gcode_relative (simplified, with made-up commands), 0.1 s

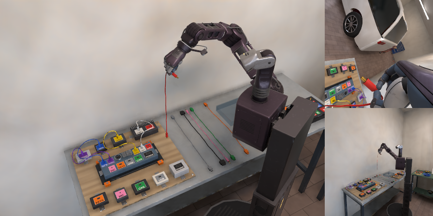R 404 141 570, 35 8 -93, -3 100 7, 0, tips 14 30 91, 16 44 92, 6 38 53, -9 36 47, -19 36 42. Base. Camera -308 954 1311, 52 -55 -65, -75 -65 -6

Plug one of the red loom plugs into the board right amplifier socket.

G4 P0
